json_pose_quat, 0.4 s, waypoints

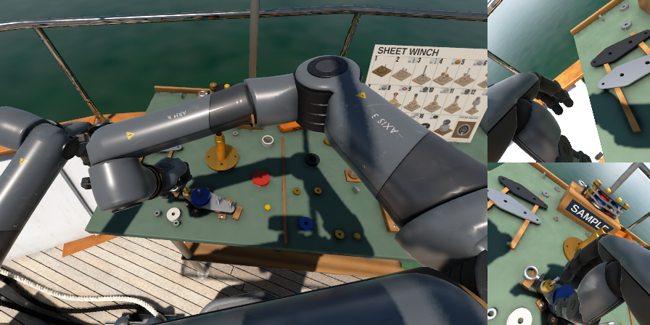R 426 115 117, 0 0 -100, 89 -46 0, 24, tips 17 27 124, 25 67 124, 6 67 125, -13 40 67. L 582 338 119, -1 2 -100, -100 0 1, 68, tips 17 -4 124, 27 -89 125, 6 -89 125, -13 -40 67. Base. Head -10 54. Camera 122 -12 609, 58 -10 -81, -17 -99 0
{"right": {"position": [0.426, 0.115, 0.117], "rotation": [0.001, -0.853, -0.522, -0.003], "gripper": 0.024, "thumb": [0.017, 0.027, 0.124], "index": [0.025, 0.067, 0.124], "middle": [0.006, 0.067, 0.125], "ring": [-0.013, 0.040, 0.067]}, "left": {"position": [0.582, 0.338, 0.119], "rotation": [0.006, -0.707, 0.707, 0.011], "gripper": 0.068, "thumb": [0.017, -0.004, 0.124], "index": [0.027, -0.089, 0.125], "middle": [0.006, -0.089, 0.125], "ring": [-0.013, -0.040, 0.067]}, "base": [0.000, 0.000, 0.000], "head": [-0.173, 0.942]}

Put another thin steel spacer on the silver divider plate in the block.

{"right": {"position": [0.399, 0.127, 0.110], "rotation": [-0.001, -0.951, -0.308, 0.000], "gripper": 0.025, "thumb": [0.017, 0.026, 0.124], "index": [0.025, 0.068, 0.124], "middle": [0.006, 0.068, 0.125]}, "left": {"position": [0.582, 0.338, 0.120], "index": [0.028, -0.089, 0.125], "middle": [0.006, -0.090, 0.125], "ring": [-0.013, -0.041, 0.066]}}
